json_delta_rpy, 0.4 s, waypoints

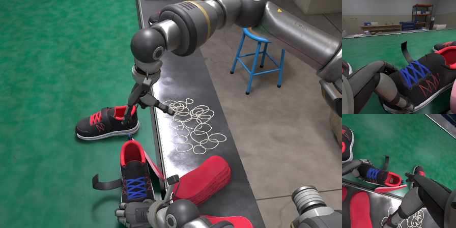R 739 -201 215, -48 19 -86, 80 -29 -52, 81, tips 12 -14 102, 22 120 83, 4 116 97, -8 34 55, -18 33 48. L 800 -75 25, 0 -62 -79, -100 0 0, 75, tips 13 5 105, 18 -82 106, 4 -83 106, -10 -87 103, -23 -81 89. Camera 773 378 788, -10 -71 -70, -99 14 0

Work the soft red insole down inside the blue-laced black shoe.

{"right": {"position": {"x": 22.7, "y": 27.5, "z": -12.2}, "rotation": {"roll": 1.0, "pitch": 8.7, "yaw": -26.9}, "thumb": {"thumb_x": 0.4, "thumb_y": 0.6, "thumb_z": 0.3}, "index": {"index_x": 0.2, "index_y": -1.0, "index_z": 1.2}, "middle": {"middle_x": 0.0, "middle_y": -0.4, "middle_z": 0.3}, "ring": {"ring_x": 0.0, "ring_y": 0.0, "ring_z": 0.1}, "little": {"little_x": 0.5, "little_y": 0.1, "little_z": -0.6}}, "left": {"position": {"x": 0.3, "y": 0.2, "z": -1.0}, "rotation": {"roll": 0.5, "pitch": 0.5, "yaw": 0.6}, "grip": 0.75, "thumb": {"thumb_x": -0.8, "thumb_y": -40.0, "thumb_z": -2.0}, "index": {"index_x": -1.0, "index_y": 22.0, "index_z": 1.0}, "middle": {"middle_x": -0.3, "middle_y": 11.7, "middle_z": 0.0}, "ring": {"ring_x": 1.0, "ring_y": 2.1, "ring_z": 0.0}, "little": {"little_x": 0.4, "little_y": 2.0, "little_z": 1.0}}}
